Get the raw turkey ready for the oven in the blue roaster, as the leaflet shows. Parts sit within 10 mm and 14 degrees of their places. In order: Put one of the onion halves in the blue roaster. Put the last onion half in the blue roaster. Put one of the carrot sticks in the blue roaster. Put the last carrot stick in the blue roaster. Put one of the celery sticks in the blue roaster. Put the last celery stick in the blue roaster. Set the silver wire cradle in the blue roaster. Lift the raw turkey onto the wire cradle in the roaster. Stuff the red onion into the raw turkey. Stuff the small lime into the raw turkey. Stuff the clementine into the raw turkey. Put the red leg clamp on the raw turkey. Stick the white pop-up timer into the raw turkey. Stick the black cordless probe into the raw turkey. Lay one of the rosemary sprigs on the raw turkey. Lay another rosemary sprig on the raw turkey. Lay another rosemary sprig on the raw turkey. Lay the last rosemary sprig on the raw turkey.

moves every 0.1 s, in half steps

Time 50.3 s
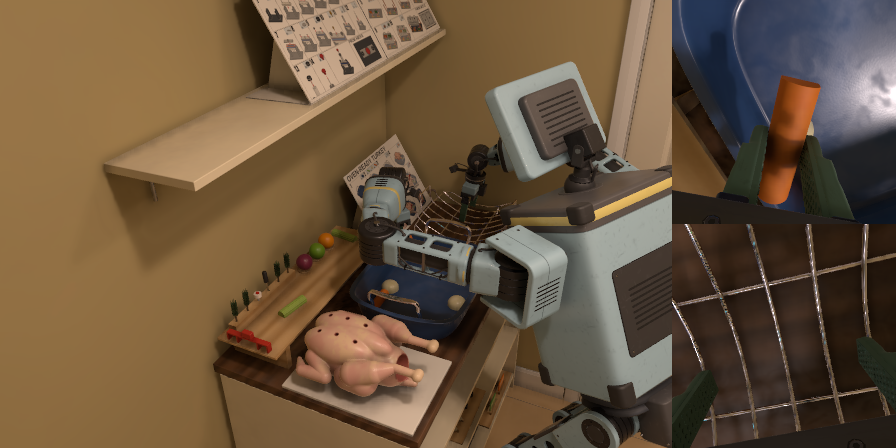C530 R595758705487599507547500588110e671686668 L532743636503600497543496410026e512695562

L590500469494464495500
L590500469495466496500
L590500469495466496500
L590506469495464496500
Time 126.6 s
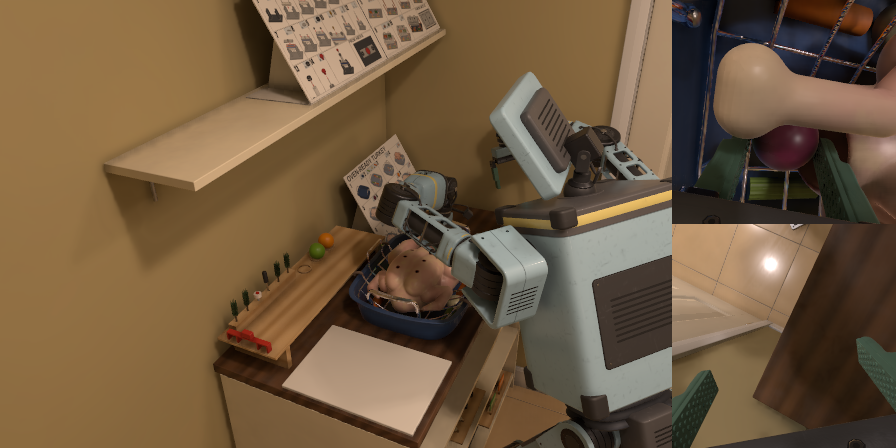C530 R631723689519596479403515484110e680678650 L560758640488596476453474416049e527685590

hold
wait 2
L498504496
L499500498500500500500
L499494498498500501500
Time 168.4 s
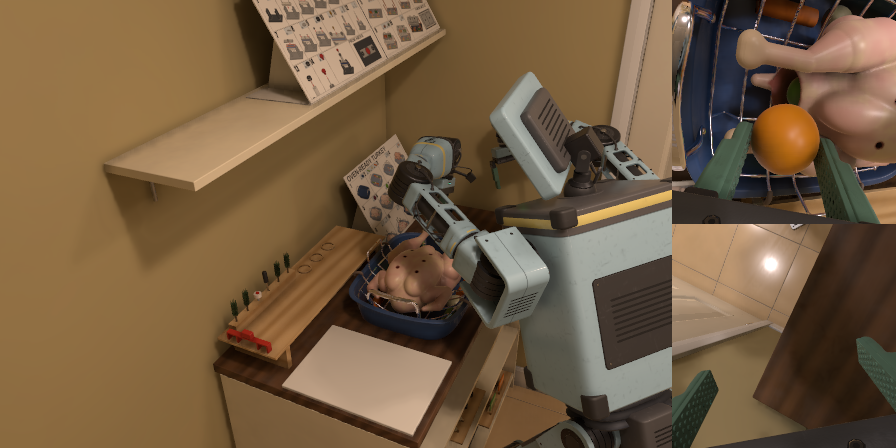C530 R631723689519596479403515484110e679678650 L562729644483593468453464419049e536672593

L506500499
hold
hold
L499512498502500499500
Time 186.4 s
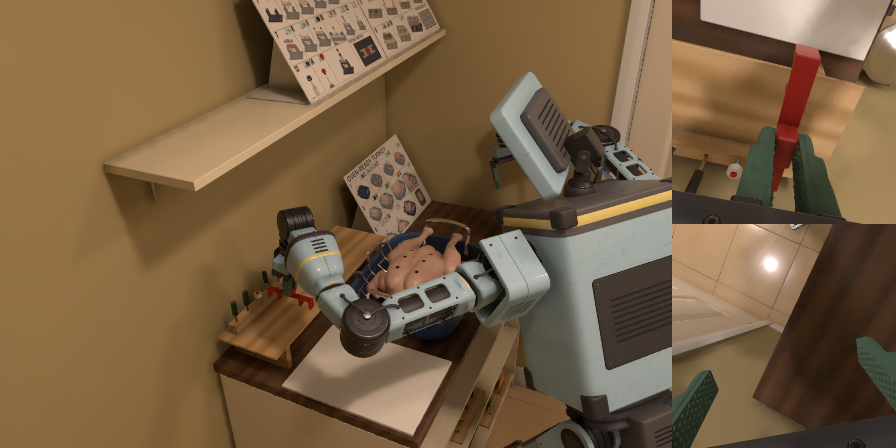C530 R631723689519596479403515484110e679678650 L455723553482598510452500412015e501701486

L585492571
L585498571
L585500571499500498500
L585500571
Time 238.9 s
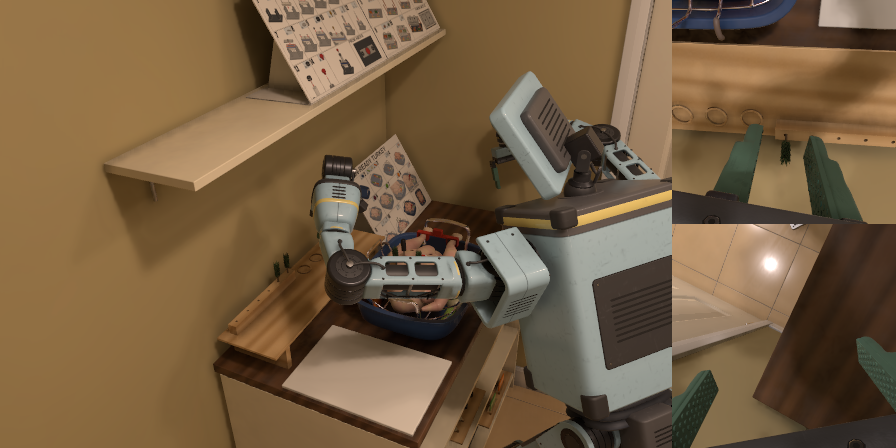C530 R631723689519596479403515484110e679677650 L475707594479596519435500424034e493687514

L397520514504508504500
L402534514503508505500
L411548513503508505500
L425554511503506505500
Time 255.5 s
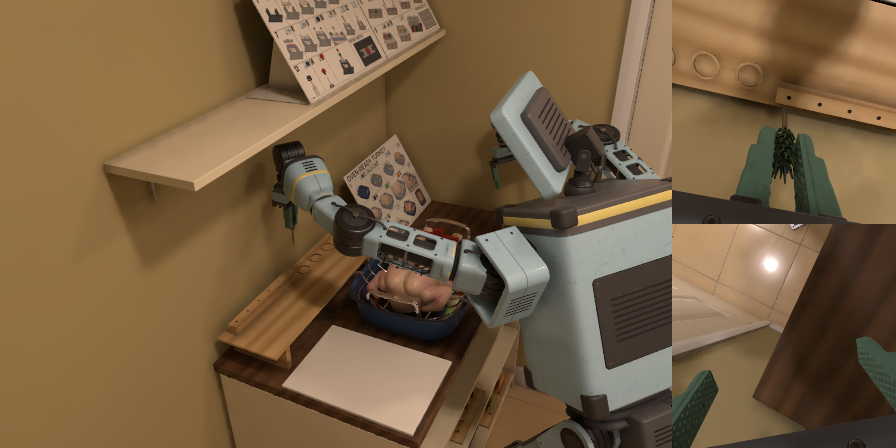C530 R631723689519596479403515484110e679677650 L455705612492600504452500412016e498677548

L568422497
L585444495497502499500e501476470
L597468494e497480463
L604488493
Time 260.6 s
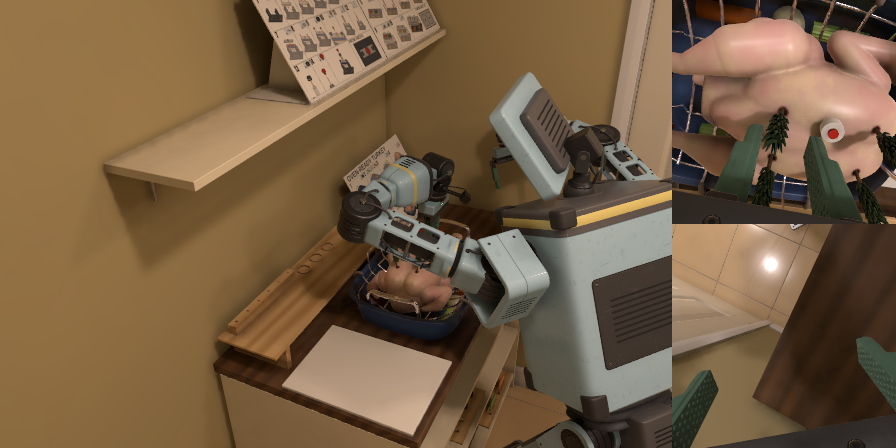C530 R631723689519596479403515484110e679678650 L551723608492600500449496414034e501672553

L502422499
L500412500500500500508
L500404500
L500406500500500500516e519456497
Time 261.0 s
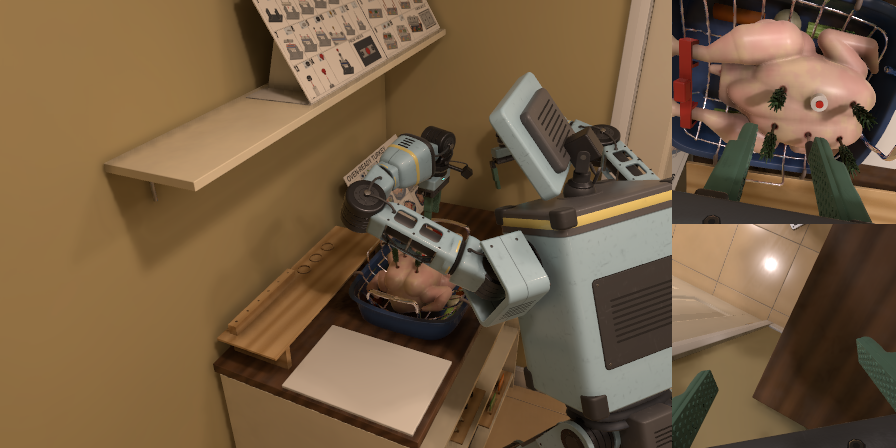C530 R631723689519596479403515484110e679677650 L551702608492600500449496414049e504665552

L500416500
L500430500500500500506
L500450500
L500468500
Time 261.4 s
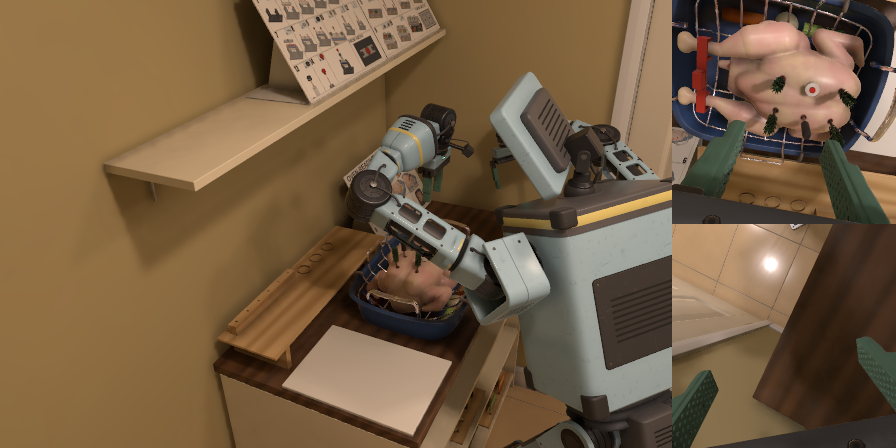C530 R631723689519596479403515484110e679677650 L551688608492600500449496414060e507658552

L500484500
hold
hold
hold
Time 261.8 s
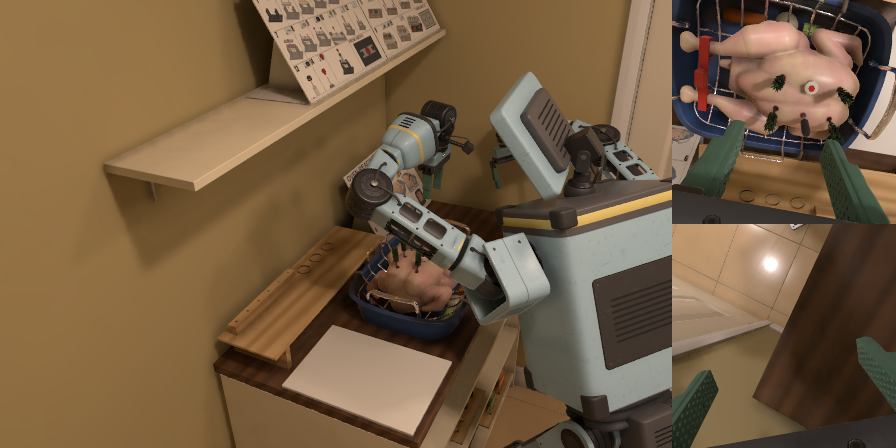C530 R631723689519596479403515484110e679677650 L551687608492600500449496414060e508657552

hold
hold
hold
hold
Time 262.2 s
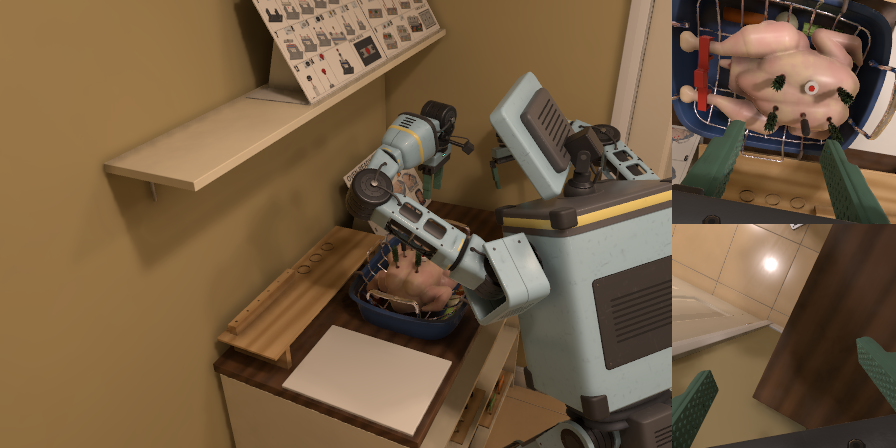C530 R631723689519596479403515484110e679677650 L551687608492600500449496414060e508657552

hold
hold
hold
hold
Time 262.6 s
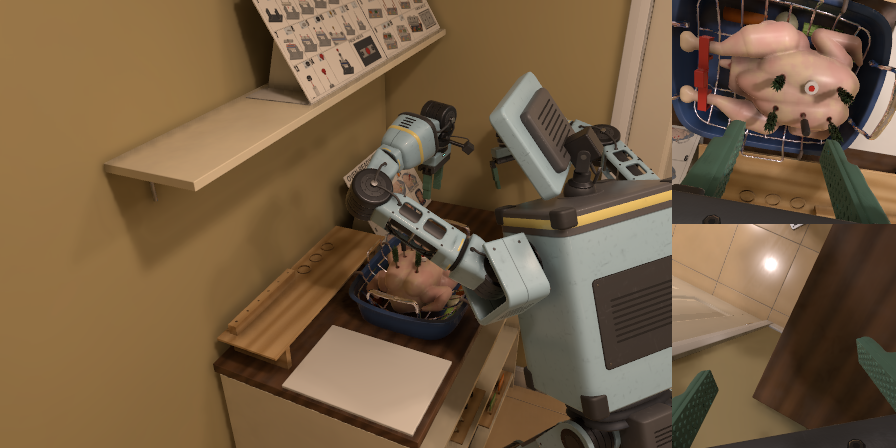C530 R631723689519596479403515484110e679677650 L551687608492600500449496414060e508657552

done
